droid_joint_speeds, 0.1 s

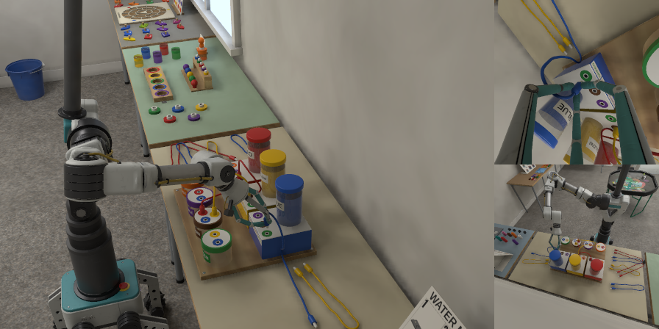R joints 23 114 -21 117 -86 40 86, 561 -427 150, 58 2 -82, -41 87 -27, 13, tips 0 -12 198, 13 9 199, -10 6 198. Torso joints 202. Base. Camera 163 -1726 1224, 22 81 -54, 96 -28 -3

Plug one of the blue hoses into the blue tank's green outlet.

[-0.23, -0.01, 0.26, -0.10, 0.09, 0.23, -0.08, 1.00, 0.000, 0.000, 0.000, 0.000, 0.000, 0.000, 0.000, 0.000, 0.000, 0.000, 0.000, 0.000, 0.00]
